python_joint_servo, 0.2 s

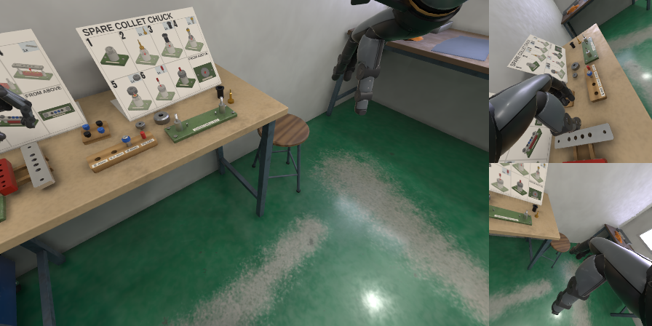R joints 71 71 -27 110 -104 102 -133, 498 -160 270, 0 0 -100, 100 0 0, 96, tips 17 -13 122, 29 106 123, 6 107 125, -18 107 121. L joints 4 72 34 97 90 -95 -24, 474 543 165, 1 0 -100, -89 46 -1, 36, tips 18 -22 123, 26 -75 124, 6 -75 124, -13 -40 66. Torso joints 549. Base. Camera 130 5 454, 69 5 -73, 7 -100 0
right.servo_j([1.243, 1.244, -0.464, 1.912, -1.808, 1.777, -2.319])
right.gripper.move(0.096)
right.move_thumb(0.017, -0.013, 0.122)
right.move_index(0.029, 0.106, 0.123)
right.move_middle(0.006, 0.107, 0.125)
right.move_ring(-0.018, 0.107, 0.121)
left.servo_j([0.075, 1.254, 0.590, 1.686, 1.573, -1.650, -0.420])
left.gripper.move(0.036)
left.move_thumb(0.018, -0.022, 0.123)
left.move_index(0.026, -0.075, 0.124)
left.move_middle(0.006, -0.075, 0.124)
left.move_ring(-0.013, -0.040, 0.066)
torso.move(0.549)
base.move(0.000, 0.000, 0.000)

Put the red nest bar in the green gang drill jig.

right.servo_j([1.244, 1.244, -0.464, 1.912, -1.809, 1.778, -2.319])
left.servo_j([0.099, 1.265, 0.582, 1.493, 1.595, -1.692, -0.666])
left.gripper.move(0.046)
left.move_thumb(0.017, -0.015, 0.124)
left.move_index(0.026, -0.078, 0.125)
left.move_middle(0.006, -0.078, 0.125)
left.move_ring(-0.013, -0.041, 0.067)
